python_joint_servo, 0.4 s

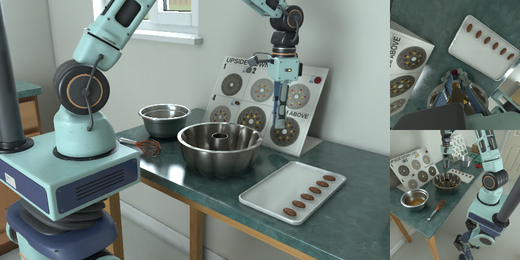R joints 23 32 -2 90 1 58 19, 516 -224 149, 0 -1 -100, -70 -72 1, 17. Torso joints 380. Base. Camera -386 -697 473, 71 62 -34, 66 -75 0
arm.servo_j([0.400, 0.553, -0.039, 1.569, 0.014, 1.014, 0.331])
arm.gripper.move(0.017)
torso.move(0.380)
base.move(0.000, 0.000, 0.000)

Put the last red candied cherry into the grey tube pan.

arm.servo_j([0.303, 0.429, 0.066, 1.785, -0.050, 0.929, 0.148])
arm.gripper.move(0.015)
